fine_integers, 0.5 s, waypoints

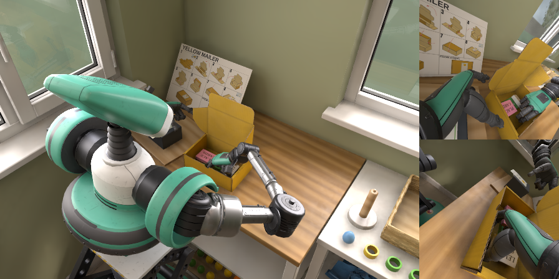R 435 -22 817, -3 1 -100, -6 100 1, 74, tips 15 2 125, 24 92 125, 6 91 125, -10 40 66, -21 39 60. L 508 209 942, -12 -86 -49, -99 13 1, 96, tips 15 12 123, 24 -106 124, 7 -106 125, -10 -40 66, -21 -39 60. Base. Camera -333 -578 1886, 58 46 -67, 61 -79 -1
43451,-2194,81723,959,-31105,-196,7402,1498,244,12468,2360,9195,12533,622,9096,12526,-991,4006,6592,-2131,3880,5988,50775,20893,94219,14536,-16517,8391,9600,1533,1173,12285,2380,-10610,12417,660,-10615,12534,-992,-4029,6591,-2141,-3885,5958,0,0,0

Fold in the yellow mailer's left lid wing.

43451,-2387,80710,883,-30990,22,7949,1438,52,12370,2339,9157,12573,530,9868,12607,-1003,4003,6617,-2108,3885,5855,45525,14202,94033,16744,-14882,9585,9600,1537,1182,12283,2380,-10619,12426,660,-10628,12533,-995,-4028,6532,-2126,-3884,5942,-3,-8,6
